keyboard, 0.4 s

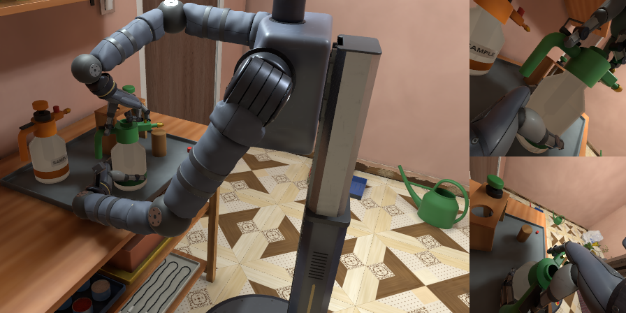R -283 543 1109, -2 100 1, 76 1 65, 96, tips 14 -13 123, 24 104 125, 6 107 125, -10 40 66, -21 39 59. L -271 682 1106, 72 21 67, 65 15 -74, 95, tips 15 3 125, 21 -112 119, 4 -102 126, -12 -102 123, -28 -105 101. Base. Camera 1558, 3 49 87, 100 -6 0

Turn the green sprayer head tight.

R> d3 f1 w1 e49 x1 thumb 2 1 0 L> x15
